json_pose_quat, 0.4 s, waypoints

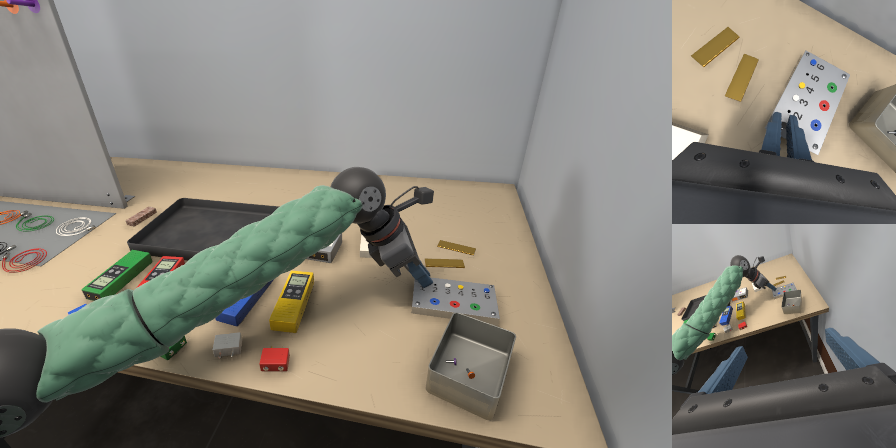R 572 -109 276, 57 66 -49, 74 -67 -2, 110. L 907 346 32, 53 -21 -82, -37 -93 0, 9. Camera 559 -88 479, 33 79 -52, 92 -40 -3
{"right": {"position": [0.572, -0.109, 0.276], "rotation": [0.215, -0.791, -0.346, -0.456], "gripper": 0.110}, "left": {"position": [0.907, 0.346, 0.032], "rotation": [0.057, 0.937, -0.178, 0.295], "gripper": 0.009}}

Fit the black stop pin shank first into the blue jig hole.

{"left": {"position": [0.907, 0.346, 0.039], "rotation": [0.057, 0.937, -0.177, 0.295], "gripper": 0.006}}
